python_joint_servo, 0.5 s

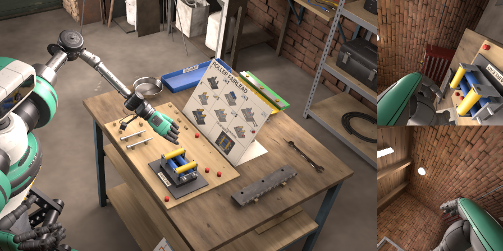R joints 24 35 62 140 80 -83 88, 317 -368 574, 64 76 12, 75 -65 11, 96, tips 15 -12 123, 21 106 124, 4 106 125, -13 107 122, -28 104 102. L joints -18 103 0 115 31 -11 23, 526 358 169, 57 26 -78, -63 75 -20, 17, tips 15 -24 124, 15 -70 125, 6 -43 74, -10 -40 66, -22 -39 60. Torso joints 300. Base. Camera 645 -966 1417, -4 75 -66, 99 12 8
right.servo_j([0.421, 0.619, 1.086, 2.437, 1.402, -1.453, 1.540])
right.gripper.move(0.096)
right.move_thumb(0.015, -0.012, 0.123)
right.move_index(0.021, 0.106, 0.124)
right.move_middle(0.004, 0.106, 0.125)
right.move_ring(-0.013, 0.107, 0.122)
right.move_little(-0.028, 0.104, 0.102)
left.servo_j([-0.309, 1.791, -0.006, 2.013, 0.539, -0.189, 0.397])
left.gripper.move(0.017)
left.move_thumb(0.015, -0.024, 0.124)
left.move_index(0.015, -0.070, 0.125)
left.move_middle(0.006, -0.043, 0.074)
left.move_ring(-0.010, -0.040, 0.066)
left.move_little(-0.022, -0.039, 0.060)
torso.move(0.300)
base.move(0.000, 0.000, 0.000)

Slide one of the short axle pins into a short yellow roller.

right.servo_j([0.422, 0.622, 1.085, 2.436, 1.402, -1.452, 1.541])
left.servo_j([-0.312, 1.792, -0.003, 2.013, 0.538, -0.189, 0.399])
left.gripper.move(0.055)
left.move_thumb(0.015, 0.001, 0.125)
left.move_index(0.020, -0.097, 0.127)
left.move_middle(0.004, -0.062, 0.113)
left.move_little(-0.021, -0.039, 0.060)
